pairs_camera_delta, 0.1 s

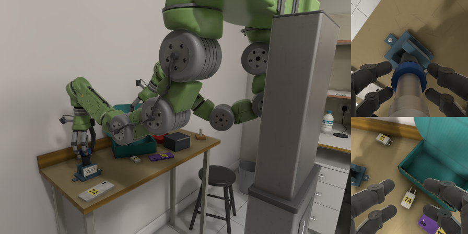R -178 -16 1035, -53 72 45, 45 -22 87, 34, tips 18 -25 147, 18 25 146, -18 25 146, -18 -25 146. L -379 134 925, -2 97 25, 1 -25 97, 42, tips 18 29 147, 18 -29 146, -18 -29 147, -18 29 146. Base. Camera 492, 2 -97 -25

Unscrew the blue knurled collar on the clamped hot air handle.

R: position x=+0 y=+0 z=+0 grip=+1 index index_x=+0 index_y=+0 index_z=+0 middle middle_x=+0 middle_y=+0 middle_z=+0 ring ring_x=+0 ring_y=+0 ring_z=+0 | L: position x=+0 y=+0 z=+0 rotation rx=+0.0 ry=-0.5 rz=-0.2 grip=-9 thumb thumb_x=+0 thumb_y=-6 thumb_z=+0 index index_x=+0 index_y=+5 index_z=+0 middle middle_x=+0 middle_y=+6 middle_z=+0 ring ring_x=+0 ring_y=-4 ring_z=+1 | base forward=+0 left=+0 turn_left=+0.0
